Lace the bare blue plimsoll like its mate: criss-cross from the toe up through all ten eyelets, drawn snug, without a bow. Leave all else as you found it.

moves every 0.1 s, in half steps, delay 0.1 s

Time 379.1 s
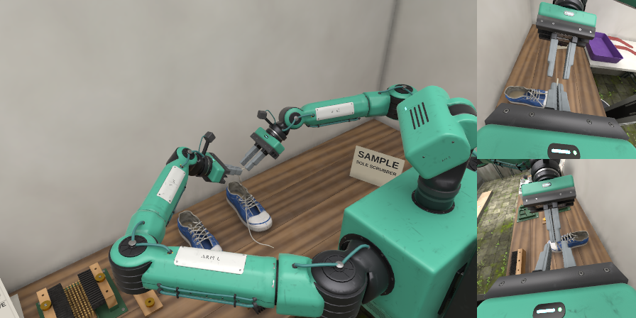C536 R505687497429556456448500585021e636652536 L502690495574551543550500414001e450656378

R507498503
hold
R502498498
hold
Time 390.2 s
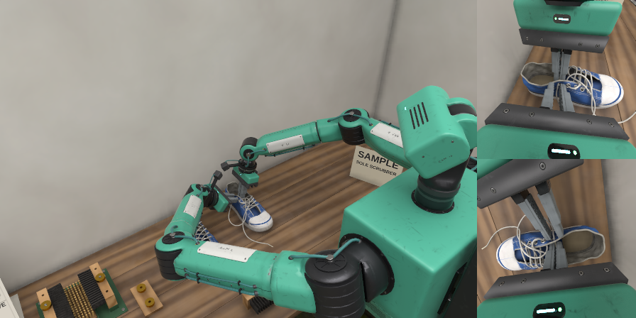C536 R500751530484598489446500584001e597666522 L495748527559557557560517422012e463686407

R513498505516502476500 L439478464489514494496
R513500505516500476500 L441480484481512498500
R514500507516500478500 L454480514476508503500
R507496513510500488500 L474480530477504509500
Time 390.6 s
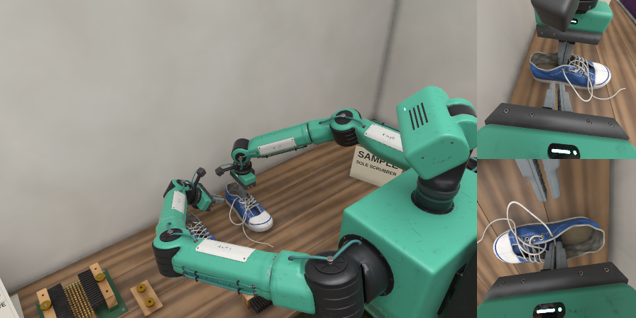C536 R503751532502600501446500584001e589663516 L482745523565561546553506416007e463683408

R496492519502500498500 L488484531482502510500
R495482513493500508500 L498490519
R499470504491500514500 L501496504496498503503
R501464504493500514500 L502498498500498502503
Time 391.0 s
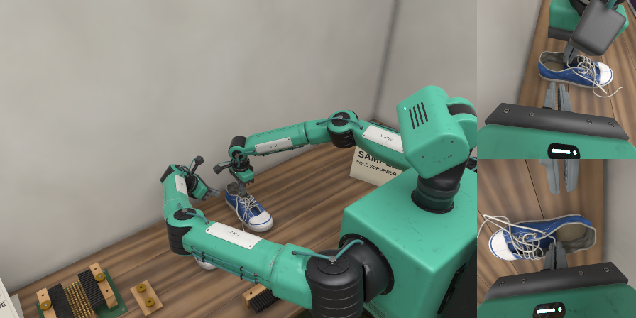C536 R502749535501600500446501584001e586663514 L479742528562569537552500415007e469678420

R501466504496500509500
R502478502497500505500
hold
hold
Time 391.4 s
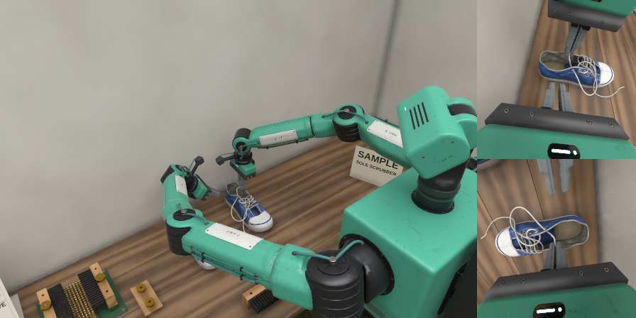C536 R501743536496600497446500584001e591660518 L479742528561569538553500415009e469678420

L502496500500500500503
L504496497500500500503
L504496497500500500495
hold
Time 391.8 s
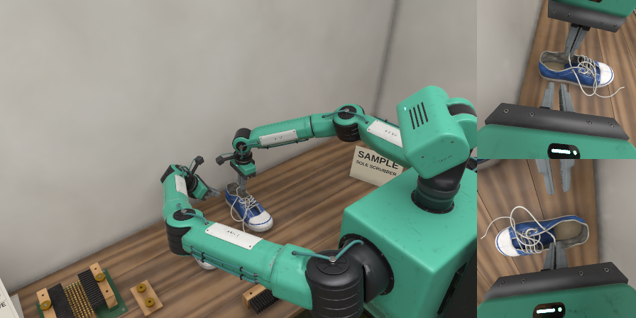C536 R501743536496600497446500584001e591660518 L479742528562569538552500415004e469678420

hold
hold
R517490482498504502500e512484510 L516494507494498511500
R533478462497510507500 L528492517486498521500
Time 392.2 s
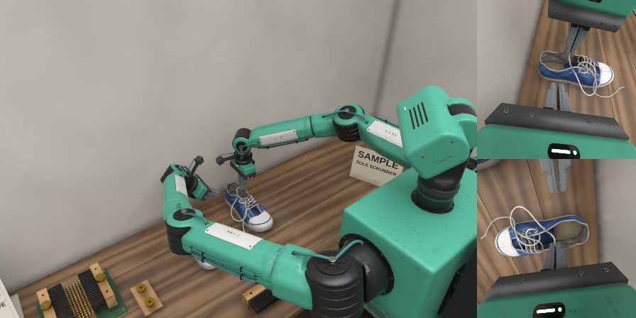C536 R502744536495600497447500585001e591660518 L479743528561570538553500415004e469678420

R550466445496518509500 L537488523481498526500
R562462434494522511500 L541488522481496528500
R559456432494522511500 L537490523481496528500
R550450436494520509500 L535498521481496528500e547462560
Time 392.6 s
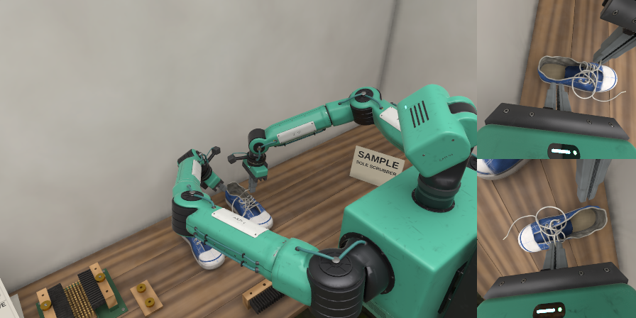C536 R513737523487599496459499591001e605649526 L486740533545585529555500416004e472669426

R530450459493516508500 L535518521483498526500e558478562
R512448479495514507500 L535538521484498524500
R500450490497510505500 L532558518486498519500
R496454493499508504500 L527568513489500517500
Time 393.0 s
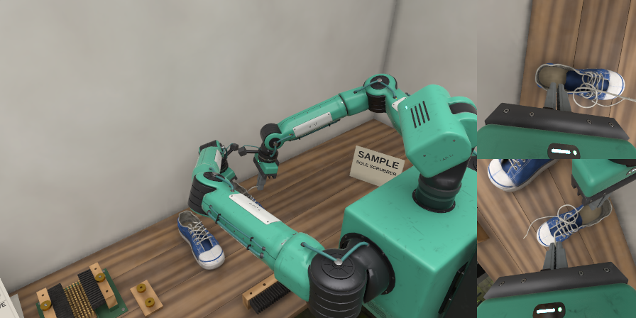C536 R518726516481598494470500595001e615640529 L494746538527595518556500417004e483663438

R496454493499508504500 L516560509494500511500
R498450490499510506500 L509548504497500507500
R503442485500516508500e515464495 L504538499
R510436478498524509500 L503530495
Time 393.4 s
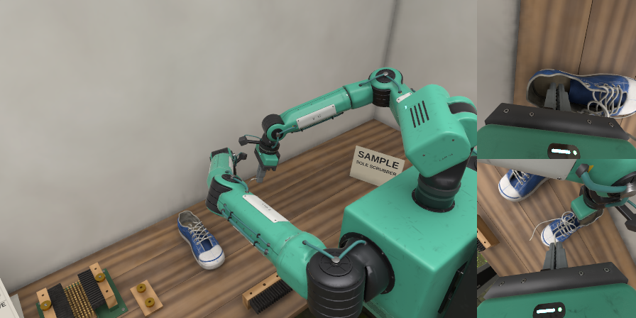C536 R517716514477597495478500597001e618635529 L497759541520597513556500417004e493671445

R516436470498530511500 L501516496
R520442467498532511500
R521452471498530509500
R516460476500524508500
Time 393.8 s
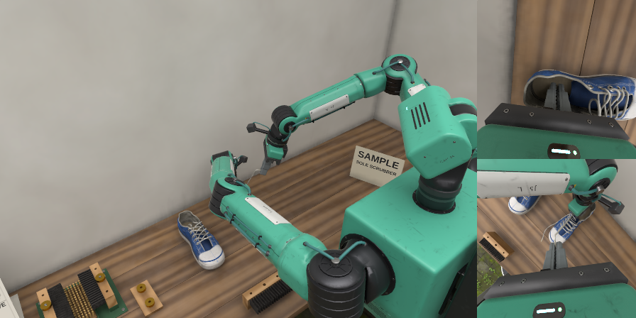C536 R521703508469595500500500600001e624623527 L497762541520597514556500417004e495674446

R507476486
R503492493500504502500
hold
hold
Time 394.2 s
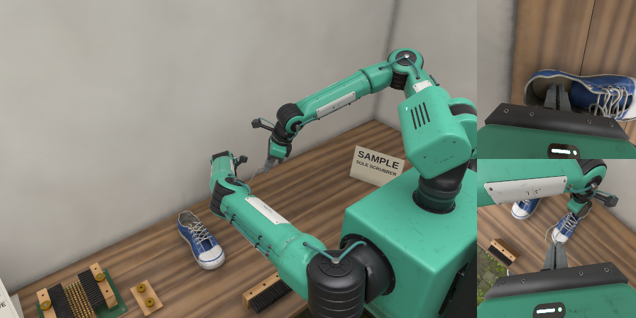C536 R522699506466594503509500600001e627618526 L497762541520597514556500417004e495674446

hold
hold
hold
hold
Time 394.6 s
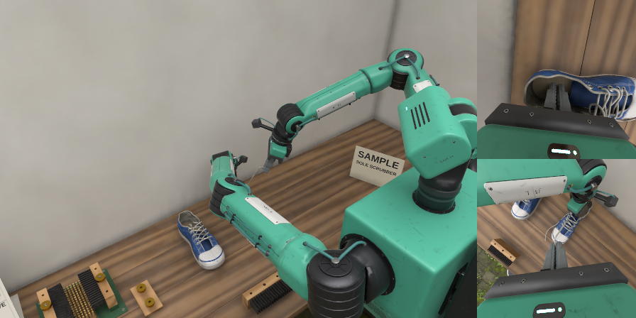C536 R522699506466594503509500600001e627618526 L497762541520597514556500417004e495674446

hold
hold
hold
hold
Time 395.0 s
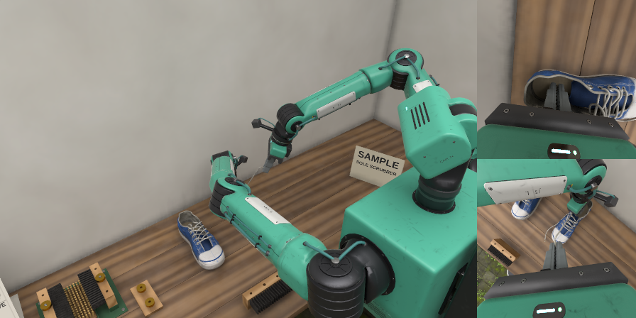C536 R522699506466594503509500600001e627618526 L497762541520597514556500417004e495674446

hold
hold
hold
hold
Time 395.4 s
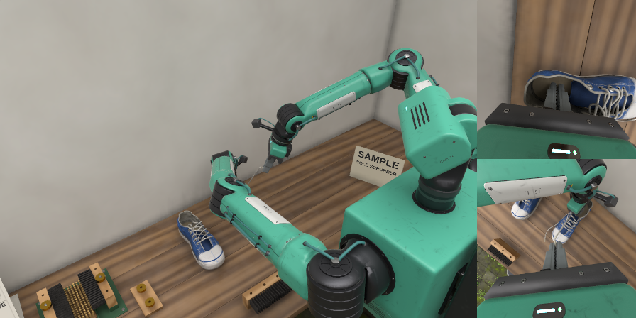C536 R522699506466594503509500600001e627618526 L497762541520597514556500417004e495674446

hold
hold
hold
hold
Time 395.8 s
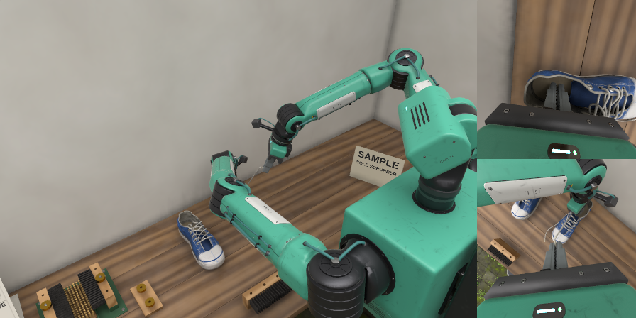C536 R522699506466594503509500600001e627618526 L497762541520597514556500417004e495674446

hold
L501484496
L501458494
L492426489503500495500
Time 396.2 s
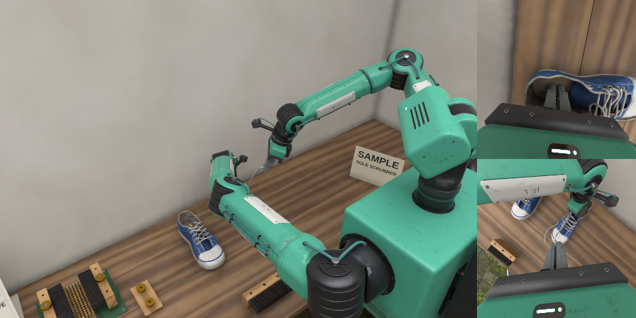C536 R522699506466594503509500600001e627618526 L497760541520597513556500417004e495673446

R500494498500500500500 L486408481506500491500
R481492506500502500500 L473404471510500488500
R457492517500504500500e480510500 L466412462509500486504e440452449
R430488529500508500500e442512488 L454432448508500488500
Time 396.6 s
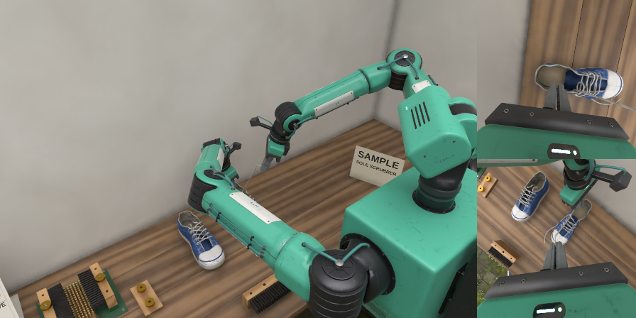C536 R519698508466594503510500600001e626619525 L492741536526595519556501417005e483661438

R414486536500510500500 L448446437506500491503
R405492536500510500500 L443454430504500491500
R405500534502512500500 L442456428504502491500
R404512528502516502500 L444460428505502493500
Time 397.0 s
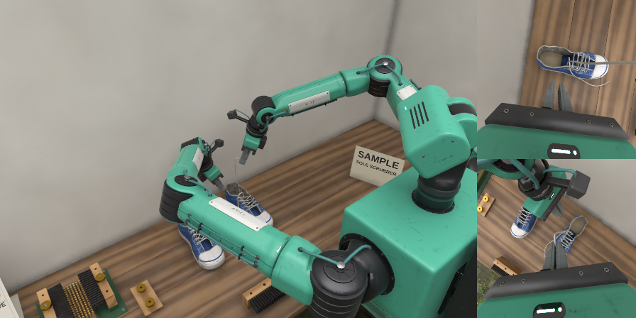C536 R500697516467594505517501599001e612622522 L480730523533592523556500417008e469653422

R404524522500518502500 L442460428505500493504
R407538515500520502500 L442460428505500493500
R416552507502522500500 L444460428505500493500e469492431
R440572498500526500500 L445458430504500491500e475494438
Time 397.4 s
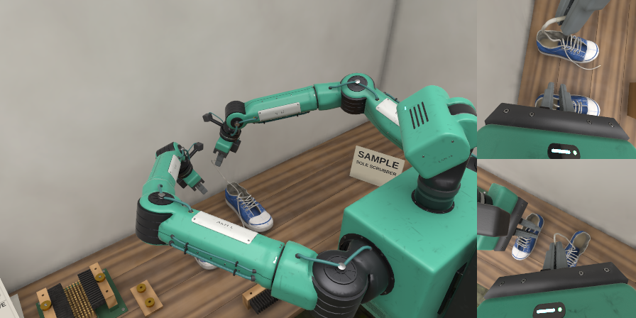C536 R479703521468594509530501595001e591632514 L467721508538589526556500417012e458650404

R463588491500530498500 L445458430505500493505e478496435
R485600487499532496500 L447458431505500493500e481498441
R500600482497532496500 L447458431505500493500e484502444
R512600477497532496500 L447460431505502493500e489502445
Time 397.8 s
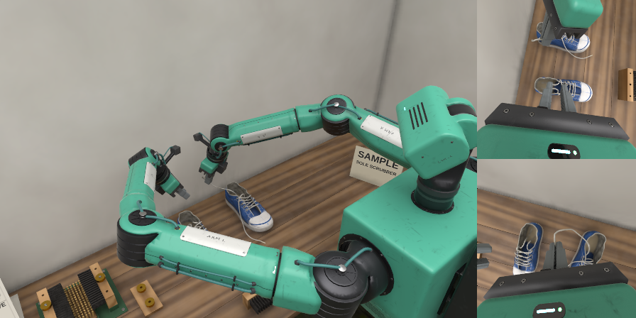C536 R471723518474595515551500586001e577644504 L454712493543585530556500417017e453648388

R517600474497534495500 L447462433505502493503e491502455
R528598468494534493500e485566487 L458468445503500493500
R539590461495532495500e498564498 L474478463501500496500e496502491
R549582459495532495500 L490488484e500502498
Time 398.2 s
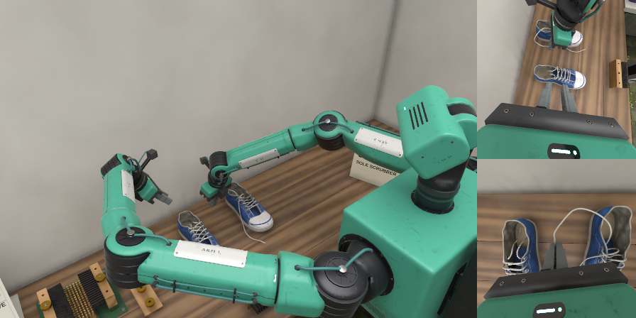C536 R476745512482597517571500571001e573656501 L443705480548582532556500417020e450647375

R550570457495530495500e505538503 L499494496e500504502
R546554456498526498500e506538507
R540546457500520500500
R528532466500510500500
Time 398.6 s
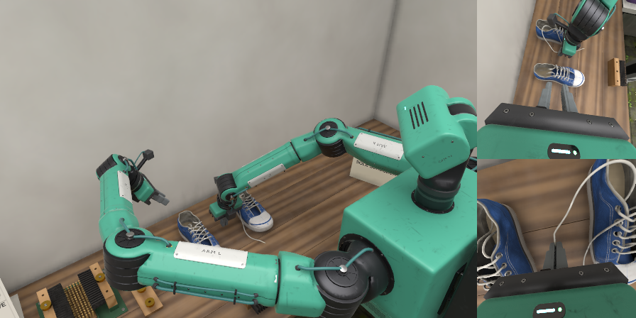C536 R485760502488598518584500554001e575664503 L442705478548582532556500417020e450647374

R519524476
R512512487
R505502497500502500514
hold
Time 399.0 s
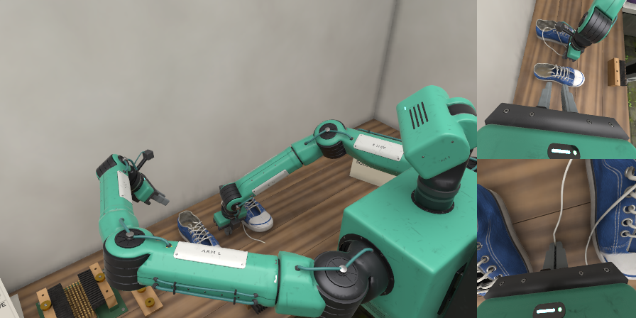C536 R488765498489598519586500552001e575665503 L442705478548582532556500417020e450647374

hold
hold
hold
hold
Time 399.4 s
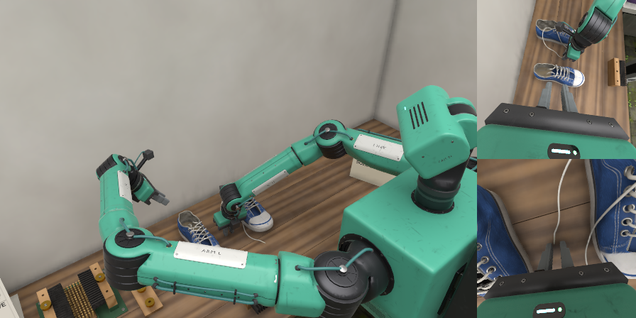C536 R488765498489598519586500551015e575665503 L442705479548582532556500417020e450647374

hold
hold
hold
hold
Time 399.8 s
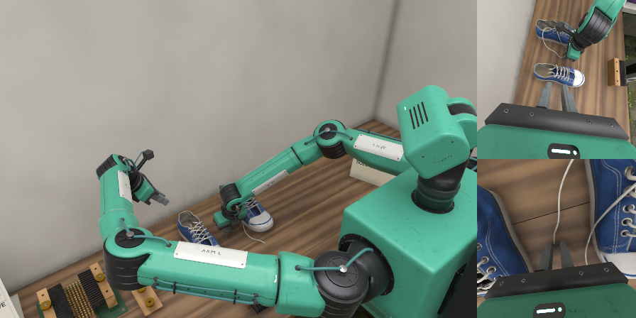C536 R488765498489598519586500551015e575665503 L442705479548582532556500417020e450647374

hold
hold
hold
hold
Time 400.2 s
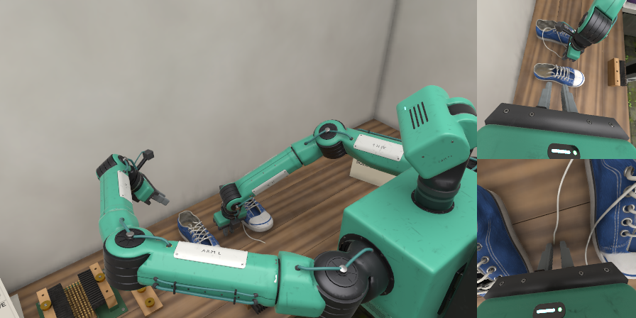C536 R488765498489598519586500551015e575665503 L442705479548582532556500417020e450647374

hold
hold
hold
hold
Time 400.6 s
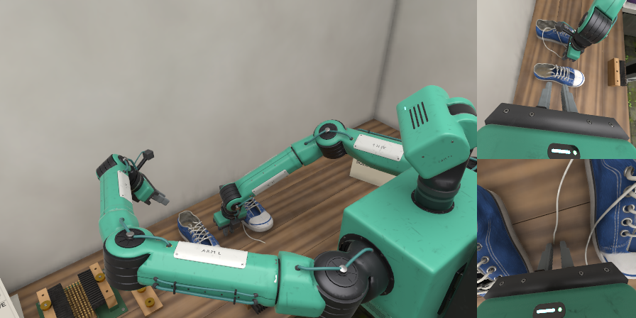C536 R488765498489598519586500551015e575665503 L442705479548582532556500417020e450647374

hold
hold
hold
R504476499500500500503 L521502502496488501503
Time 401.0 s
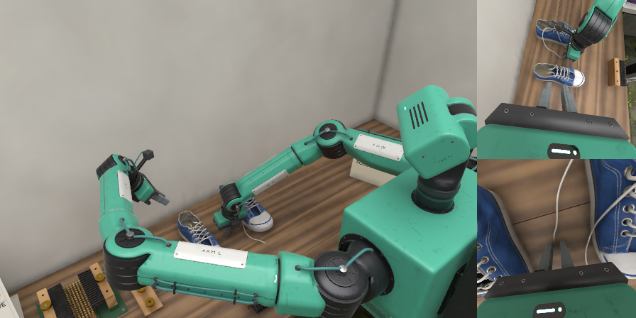C536 R488765498489598519586500551015e575665503 L442705479548582532556500417020e450647374

R504452499500498500505 L535508503490476500507
R506426499 L544512503486470501500
R513410501500498502500 L548514504486468501504
R533412510501490504500 L548514506486468501500
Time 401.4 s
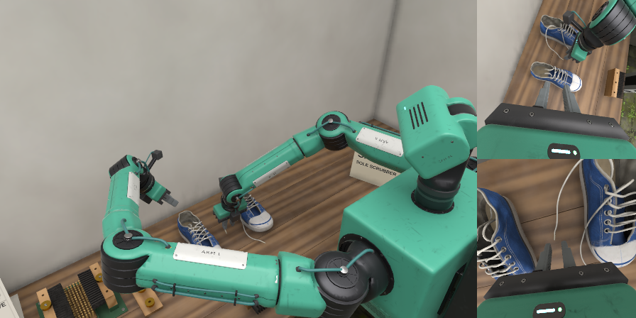C536 R489753498489598519585500552020e577659505 L449707479542585533570494429031e450646371

R555426517503482505503 L546514505485468499504
R575444525506476507500 L546512507485466499500
R586458529506472509500 L548514504484466501504
R590466528504470509500 L548514504484468501500e506474521
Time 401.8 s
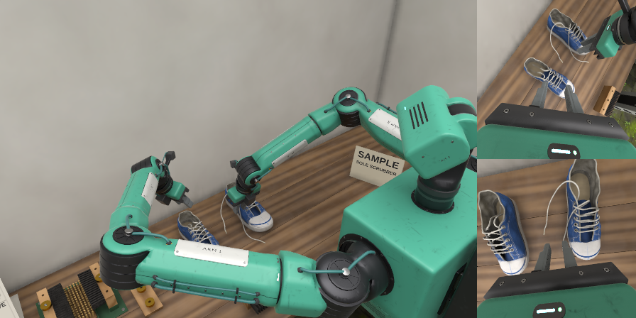C536 R502738503481596520577502564023e589644515 L458711480533588533585487450039e450642371

R590468528504470509500 L547514502485468499504e509468523
R590468528506470509500e598462541 L547514502485466499500e510472527
R589466526506470509503 L547514502484466501504e509478533
R589466526506470509500 L547512502484468501500e507488533
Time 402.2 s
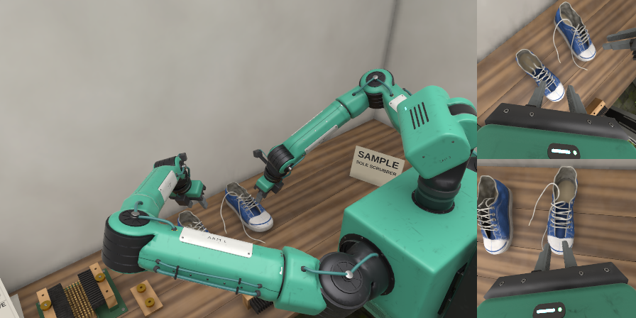C536 R521731509469593518560504580023e611634526 L468714481525592530595483474047e452635374

R592468528506470509500 L547514502486468501504e507494533
R590468528506472507500 L546514503485468499500e510490539
R592466528506472507500e628500516 L547514502484466499504e513482544
R591466526506470509500e640524516 L547512502484466501500e513488544
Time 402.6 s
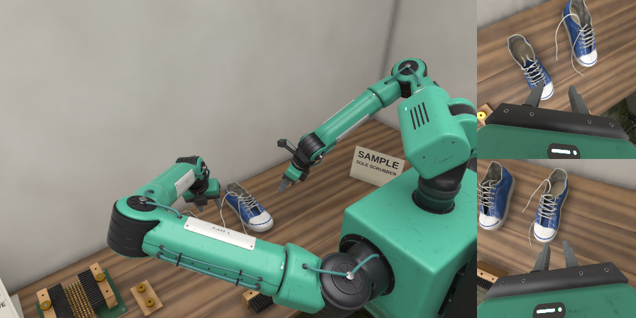C536 R540724515460590514540504591026e637629531 L478718482518595525598482500055e454632381

R591468526506470509503e644534507 L547514502486468501504e509500543
R589468526506472509500e639528491 L549516502486468501500e512498547
R583470524506472509500e631538483 L547516502486466501503
R567474519506478507500e604536480 L547516500485466499500
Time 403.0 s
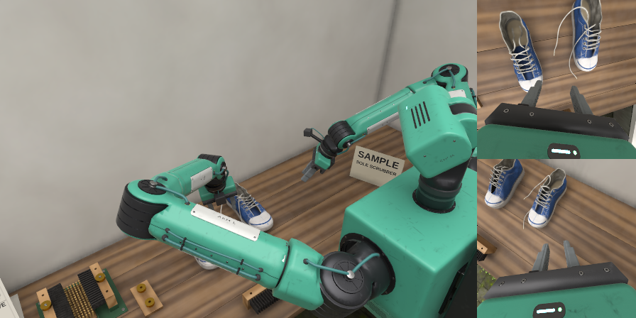C536 R560717520450586508519502598029e669634532 L489722482511598517595484527062e457629389

R548482513503484504500 L547520500485468499504e517504552
R524490505 L549528502485468499500e517510554
L549536502485468499500
R500498498502500500500 L555550501486470501500
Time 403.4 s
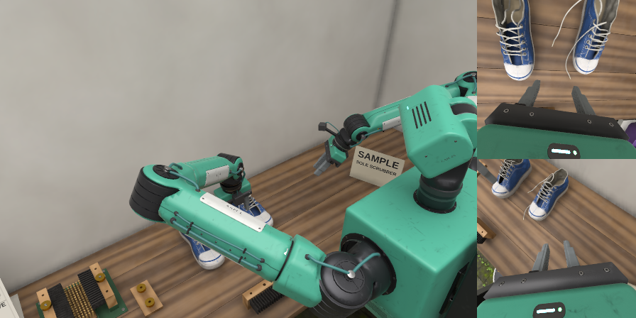C536 R569714523447585504509501600029e686639528 L499727483508599509585488551066e461628400

L560562502486470501500e522536565
R502498498500500500500 L560574502488474500500e517562562
L556586503490478500500
L554588503492478500500
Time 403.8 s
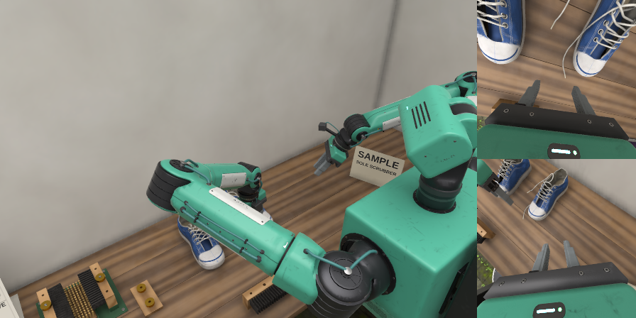C536 R569714523447585505509500600029e686639528 L512742484507600500573495569066e466635414

R499498496 L553586501492480500500
L543568501494484501500
L529546500496490501500
L514522497
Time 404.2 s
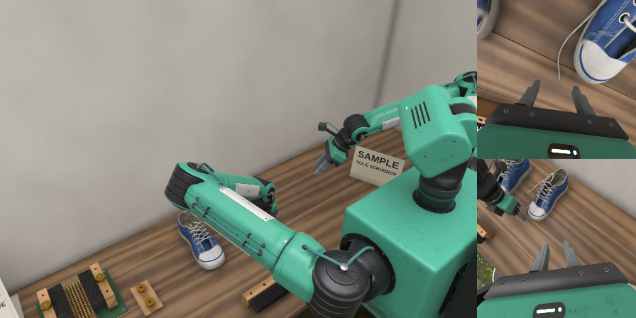C536 R569714523447585505509500600029e686639528 L523759485507600495563500578066e473647427

L504506497500498500500
hold
L500498498
hold
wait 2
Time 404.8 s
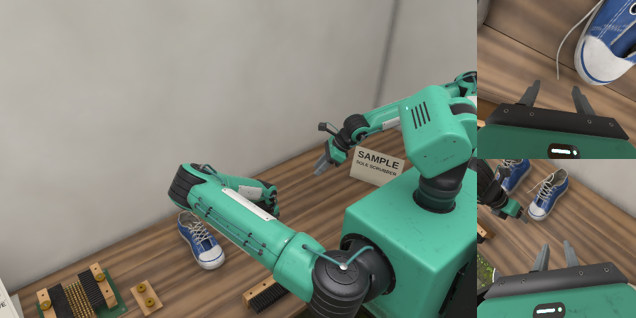C536 R569714523447585505509500600029e686639528 L524761485507600494561500579066e474649429

hold
R497498496 L497498496
hold
R499498496
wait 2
L498504498502500500476
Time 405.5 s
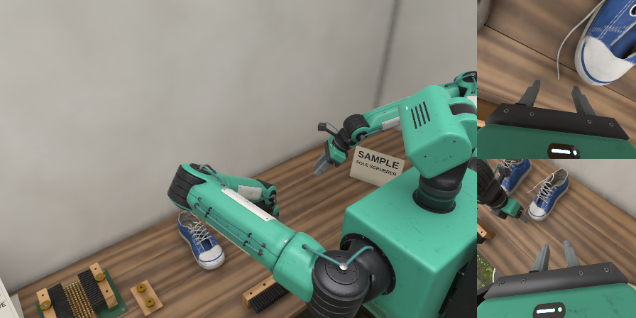C536 R568714523447585505509500600029e686639528 L523761485507600494561500579066e474649428

L496512501502500500460e495522497
L496516501500500500460e496530499
L496514501500500500473e500520502
R499498496 L498516500
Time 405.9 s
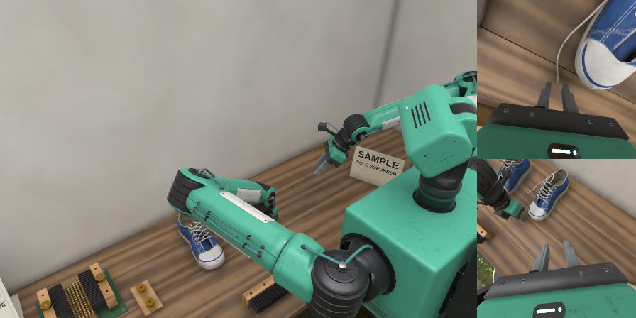C536 R568714523447585505509500600029e686639528 L523763485507600495562500579014e473652428

L500518498500500500500
L500510498
hold
L500502498500500500486
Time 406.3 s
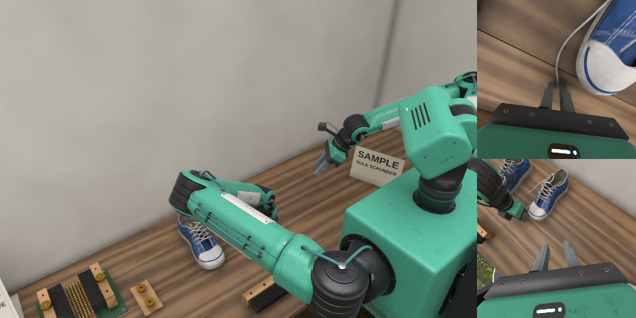C536 R568714523447585505509500600029e686639528 L523766485507600495562500579014e474654429

hold
hold
hold
L501478496
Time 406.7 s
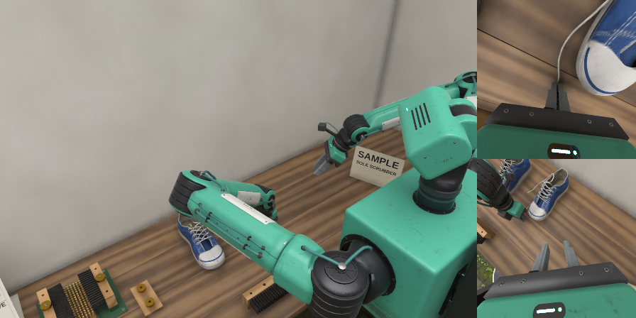C536 R568714523447585505509500600029e686639528 L522766485507600495561500579002e474654429

L506452491502504500500
L519430474502512502500
L531420455503520504500
L540418445505526505500
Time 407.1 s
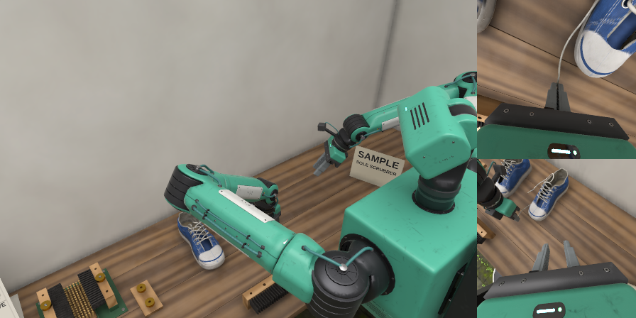C536 R568714523447585504509500600029e686639528 L525755482506600496566499575002e472648426

L543420442505530505500e503432483
L542422444505530505500e505434483
L538420449505530505500e504436479
L531420461505530503500e503446477
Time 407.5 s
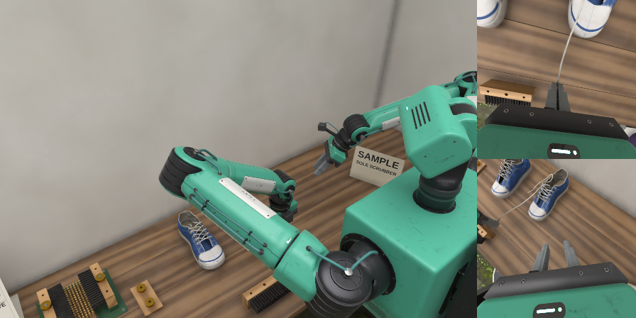C536 R568714523447585505509500600029e686639528 L534738470501600500581499559002e472632422

L521414475505532503500e503448473
L514414489505532503500e502452471
L508416498505532503500e502458471
L504424507505532505500e506462478
